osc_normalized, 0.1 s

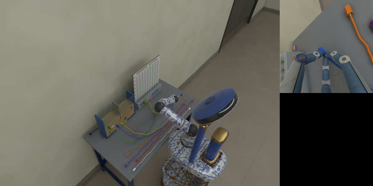R 493 -374 65, 40 -57 -72, -41 60 -69, 10, tips 0 -19 147, 9 3 148, -10 3 148. Base. Camera -269 986 1768, 47 -50 -72, -75 -66 -3

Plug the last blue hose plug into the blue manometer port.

[0.066, 0.055, 0.022, -0.011, -0.011, 0.120, 1.00, 0.000, 0.000, 0.000, 0.000, 0.000, 0.000, 0.000, 0.000, 0.000, 0.000, 0.000, 0.000]
